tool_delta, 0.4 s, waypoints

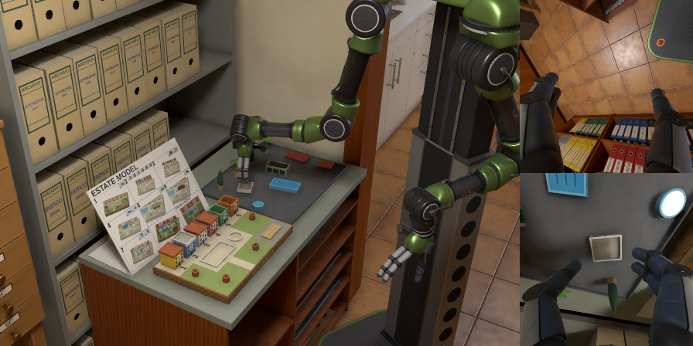R -50 1231 2032, 0 100 0, -14 0 -99, 72, tips 0 -45 145, 12 44 147, -12 44 147. L 402 1172 1372, -38 90 -22, 79 43 44, 126, tips 0 75 145, 12 -74 147, -12 -74 147. Base. Camera 2095, 0 52 85, 100 0 0

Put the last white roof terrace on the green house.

R500500559500500500501t500499500i500500500m500500500 L500500500 B500500500
